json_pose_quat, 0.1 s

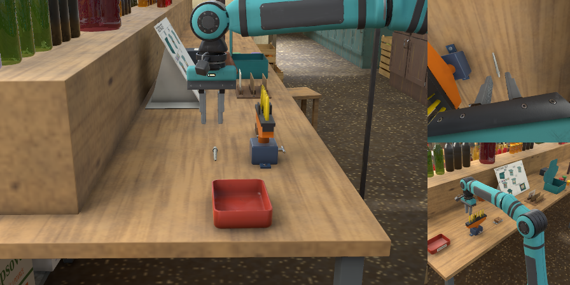R 782 36 983, 0 0 -100, 98 18 0, 28. Camera 575 1139 1290, 17 -93 -31, -98 -18 -1
{"arm": {"position": [0.782, 0.036, 0.983], "rotation": [0.001, -0.641, -0.768, 0.000], "gripper": 0.028}}

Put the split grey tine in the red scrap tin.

{"arm": {"position": [0.783, 0.036, 0.952], "rotation": [-0.001, -0.641, -0.768, -0.001]}}
